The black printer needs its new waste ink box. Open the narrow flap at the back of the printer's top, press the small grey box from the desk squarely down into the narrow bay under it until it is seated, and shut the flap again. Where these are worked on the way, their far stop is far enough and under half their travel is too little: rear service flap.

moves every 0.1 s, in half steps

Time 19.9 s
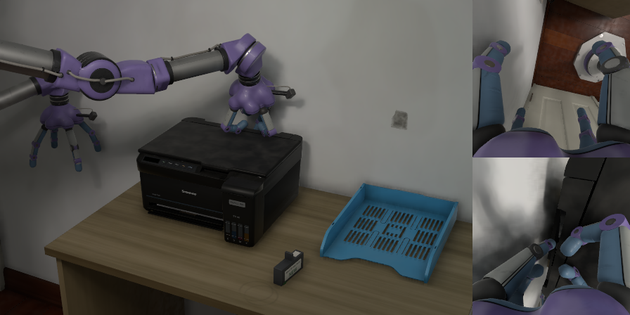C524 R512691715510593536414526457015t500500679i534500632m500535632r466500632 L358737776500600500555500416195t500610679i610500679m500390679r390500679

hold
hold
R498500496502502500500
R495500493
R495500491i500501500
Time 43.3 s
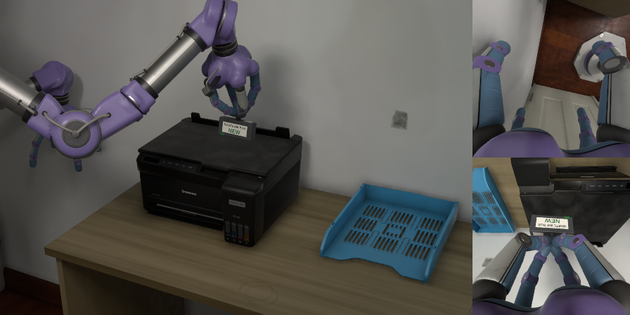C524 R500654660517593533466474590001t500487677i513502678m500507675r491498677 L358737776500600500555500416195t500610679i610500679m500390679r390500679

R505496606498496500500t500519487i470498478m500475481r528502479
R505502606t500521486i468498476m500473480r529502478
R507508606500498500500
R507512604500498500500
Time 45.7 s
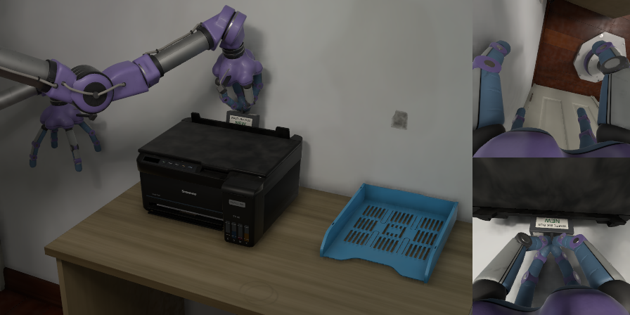C524 R503674720515592535459473587001t500487677i513502678m500507675r491498677 L358737776500600500555500416195t500610679i610500679m500390679r390500679

R498514496500500498500
hold
hold
hold
hold
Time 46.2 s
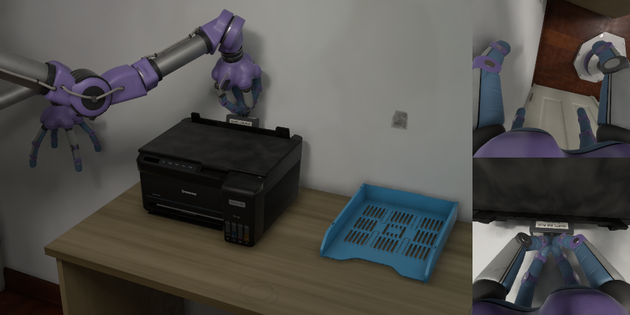C524 R503676719516592535459474587001t500487677i513502678m500507675r491498677 L358737776500600500555500416195t500610679i610500679m500390679r390500679

R500504498
R500506496
R499510494
R498510496
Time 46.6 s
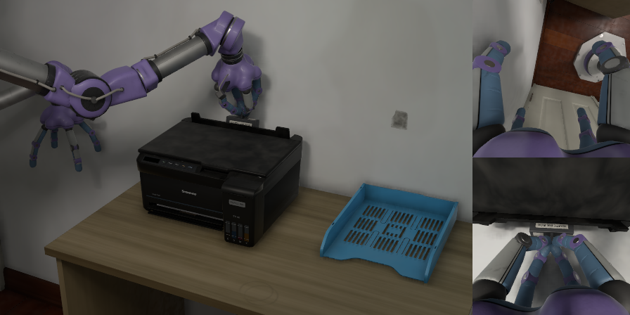C524 R503677719516592535459474587001t500487677i513502678m500507675r491498677 L358737776500600500555500416195t500610679i610500679m500390679r390500679

R498510498
R500508498
R500508498
R500508498
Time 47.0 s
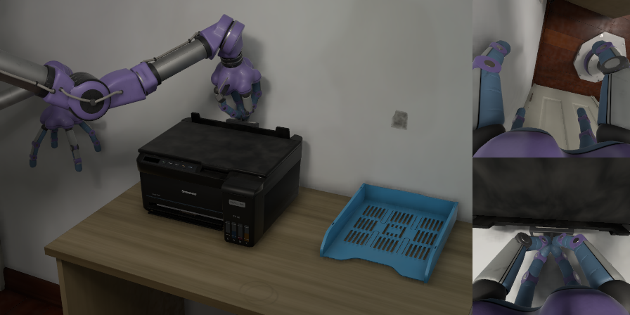C524 R503679718516592535459474587001t500487677i513502678m500507675r491498677 L358737776500600500555500416195t500610679i610500679m500390679r390500679

R500508498
R500510498
R498510496
R498510496502500500500
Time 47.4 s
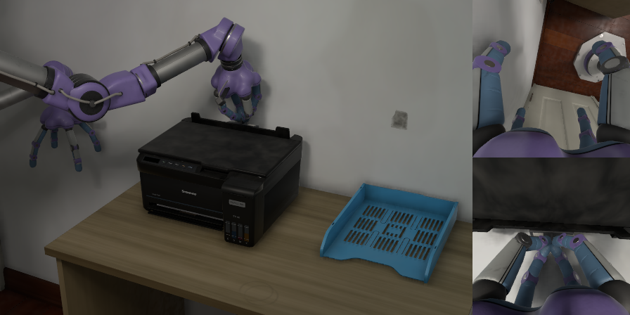C524 R503681718516592535459474587001t500487677i513502678m500507675r491498677 L358737776500600500555500416195t500610679i610500679m500390679r390500679

R498508496504500500500
R500508496504500500500
R500508496504500498500
R498508496504500498500
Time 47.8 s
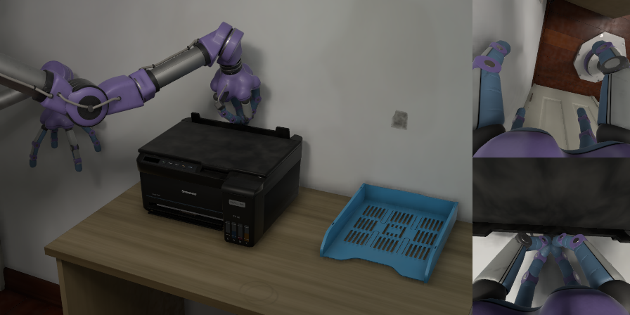C524 R502683717516591538459472587001t500487677i513502678m500507675r491498677 L358737776500600500555500416195t500610679i610500679m500390679r390500679

hold
hold
Rt500516490i475498483m500479485r523502484
Rt500505497i491499495m500493496r508501495
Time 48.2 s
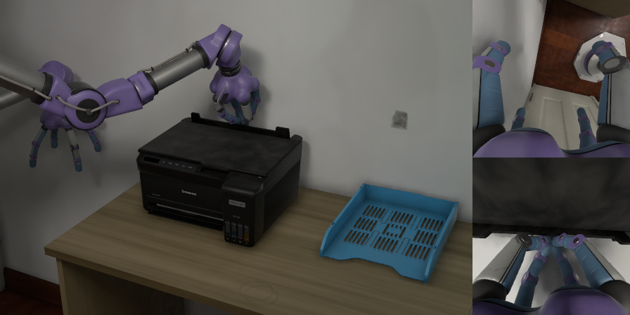C524 R502683717517591539459471586001t500487677i513502678m500508675r491498677 L358737776500600500555500416195t500610679i610500679m500390679r390500679

Rt500499500i501500500m500501500r499500500
Rt500497500i503500500m500503500r497500500
Rt500497499i504500499m500503499r497500499
Rt500498499
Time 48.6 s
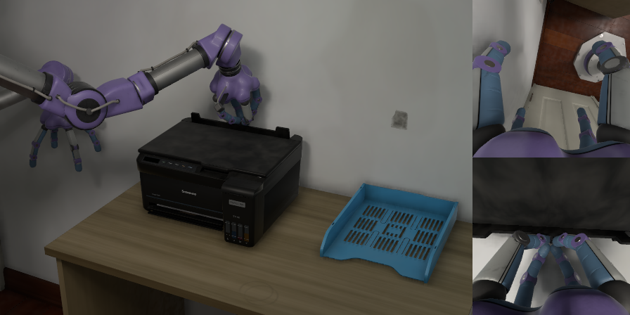C524 R502683717517591539459471586009t500483677i514503677m499511675r487497677 L358737776500600500555500416195t500610679i610500679m500390679r390500679

Rm501501500
Ri504499502
R500500500
R500484502i505498503
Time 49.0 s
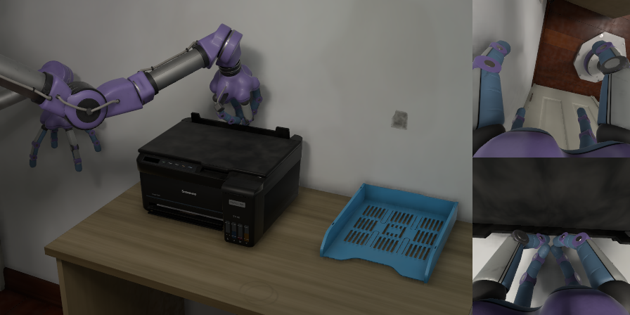C524 R502683717517591538459471586010t500482677i515503677m499512676r486497676 L358737776500600500555500416195t500610679i610500679m500390679r390500679

R500468502500496498500t500501501
R500470500495474489500m500502501r497501501
R500486496490450481500t500499501i501499500m500505502r496501502
R500496496487436477500m500506503r495502502
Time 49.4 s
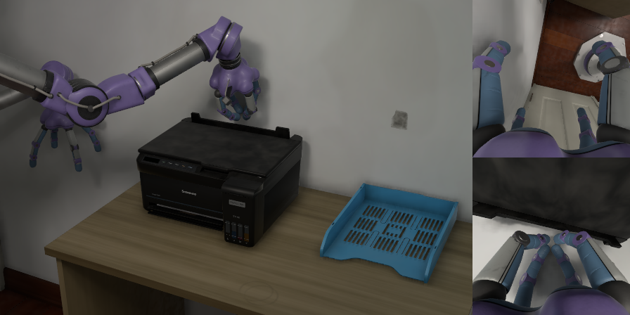C524 R502679717516591538437480575013t500482678i519501679m500515677r484498678 L358737776500600500555500416195t500610679i610500679m500390679r390500679

R500498496485434476500t500498501m500505502
R498498496485434474500i500499500
R498498496485434476500t500499500m500502500
R499498494487434475500m500501500
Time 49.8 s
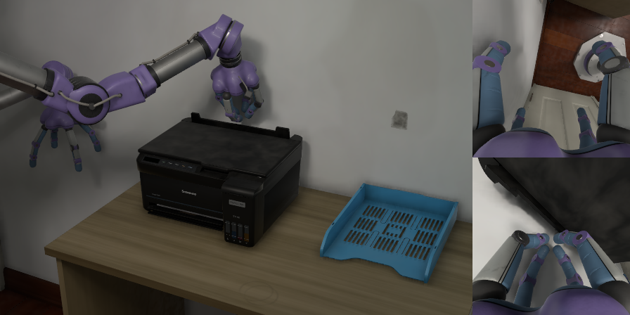C524 R502678716515592536407500537018t500481679i519500679m500519678r481500679 L358737776500600500555500416195t500610679i610500679m500390679r390500679

R500498496487436475500r499500500
R498498496487436475500
R498498496485434476500
R497498494485434476500
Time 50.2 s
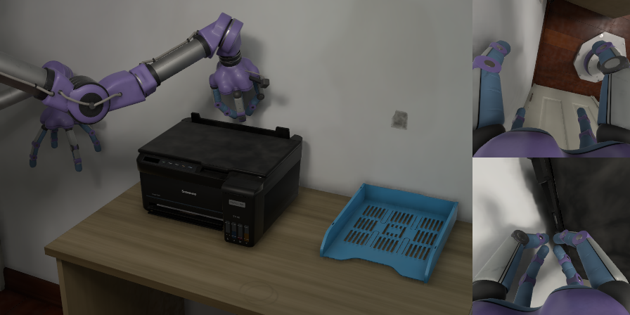C524 R501678715515593533402519489019t500481678i519500679m500519678r480500679 L358737776500600500555500416195t500610679i610500679m500390679r390500679

R498498496487440475500
R500500498492462485500
hold
R500500500500498500500
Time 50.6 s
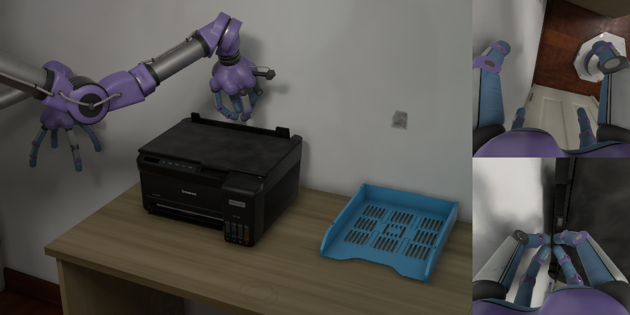C524 R501678714515593533410527467019t500481678i519500679m500519678r480500679 L358737776500600500555500416195t500610679i610500679m500390679r390500679

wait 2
Rt500502500i501500501m500501501r499501501
Rt500514498i501501503m500501503r500501502
Rt500533491i508503508m500506508r493503508
Rt500540484i508504508m499513510r491503508
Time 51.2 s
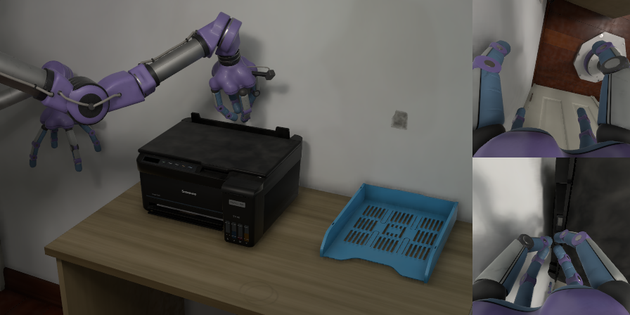C524 R501678714515593533410527467007t500496677i523501683m500522683r477501682 L358737776500600500555500416195t500610679i610500679m500390679r390500679

Rt500530485i508504506m499506506r491503507
Rr496501503
Rt500503498i502501501m500501501r498500502
Rt500501500i499500499m500502500r501500499
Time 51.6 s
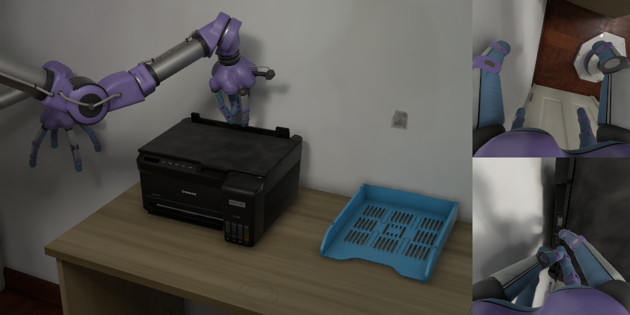C524 R501678714515593533410527467000t500522665i531505689m499531689r468503690 L358737776500600500555500416195t500610679i610500679m500390679r390500679

Rt500495504i491498491m500496492r511499490
Rt500494505i496496471m501490471r505498471
Rt500477514i501496453m501498451r495497452
Rt500480512i512497456m501506452r487498459
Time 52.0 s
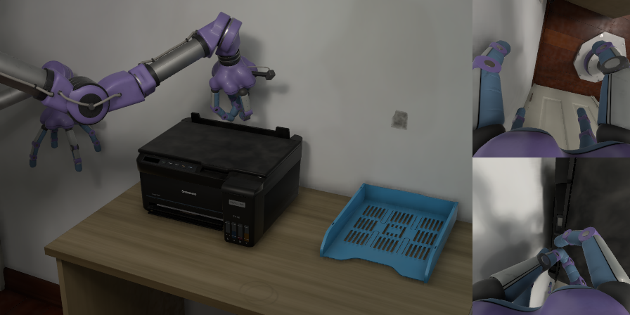C524 R501678714515593533410527467000t500525663i520501659m499534672r479501660 L358737776500600500555500416195t500610679i610500679m500390679r390500679

Rt500474516i513499474m501500465
Rt500492503m500504485
Rt500497501i505500497m500504496r496500496
Rm500501496r498500495
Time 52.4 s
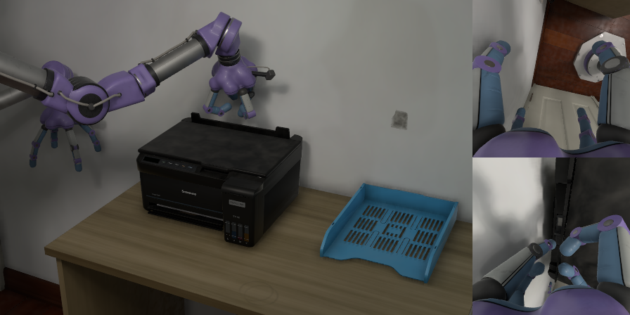C524 R501678714515593533410527467013t500500678i533500633m500533634r467500636 L358737776500600500555500416195t500610679i610500679m500390679r390500679

R502506502m500501498
R505516505
R503526506
R500528504
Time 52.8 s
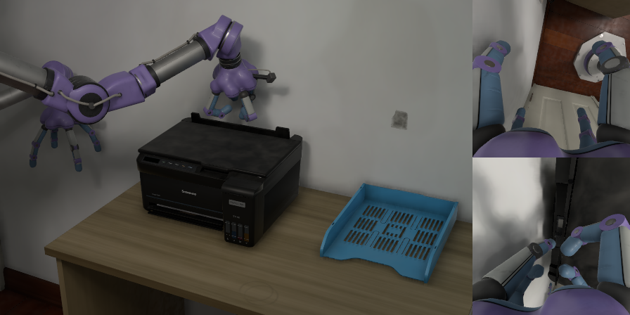C524 R502681715515593533409526467015t500499679i534500632m500534632r466500632 L358737776500600500555500416195t500610679i610500679m500390679r390500679

R500528500
R500526500
R500524500
R500518500
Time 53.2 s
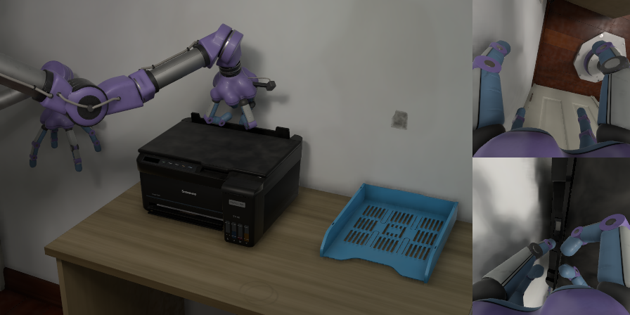C524 R502686715515593533410526467015t500499679i535500632m500534632r466500632 L358737776500600500555500416195t500610679i610500679m500390679r390500679

R500514500
R500512500
R500512500
R500512500
